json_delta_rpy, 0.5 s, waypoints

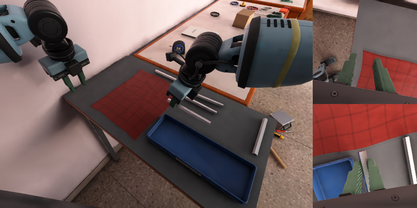R 540 -6 67, 11 23 -97, 86 -51 -2, 13. L 533 326 110, 6 12 -99, 87 -50 -1, 31. Base. Head 8 50. Camera 212 11 442, 64 9 -77, 14 -99 0

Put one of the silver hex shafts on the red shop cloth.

{"right": {"position": {"x": 35.7, "y": 127.6, "z": -10.6}, "rotation": {"roll": 0.0, "pitch": -0.5, "yaw": -0.5}, "grip": 0.07}, "left": {"position": {"x": -0.3, "y": -0.1, "z": 0.4}}, "base": {"forward": 0.2, "left": 0.3, "turn_left": 0.0}}
